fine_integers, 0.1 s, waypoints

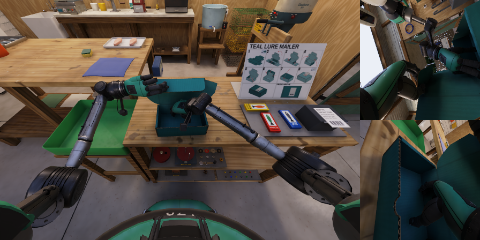R 527 -9 18, 28 -15 -95, 54 84 3, 77, tips 15 1 125, 24 93 125, 6 93 126, -10 40 66, -21 39 59. L 542 74 208, 61 -79 -9, 72 60 -34, 18, tips 16 -38 121, 22 -75 125, 6 -68 123, -10 -41 62, -21 -40 56. Base. Head 0 46. Camera 112 -1 497, 64 0 -77, 0 -100 0
52701,-943,1830,7978,27141,-922,7717,1499,91,12466,2383,9327,12506,632,9289,12566,-996,4041,6584,-2102,3929,5949,54188,7366,20779,4822,16871,-9441,1839,1648,-3776,12113,2238,-7467,12514,609,-6764,12344,-967,-4052,6190,-2082,-3969,5561,0,0,0,-15,7978

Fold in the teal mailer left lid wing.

52596,-965,621,7894,27286,-1237,8123,1515,-50,12459,2864,9890,12463,634,9262,12580,-998,4036,6494,-2138,3903,5899,54473,7638,20019,5535,15692,-8563,1596,1637,-3717,12079,2292,-6961,12412,609,-6868,12352,-969,-4051,5948,-2041,-3952,5575,-51,24,1,-15,7927
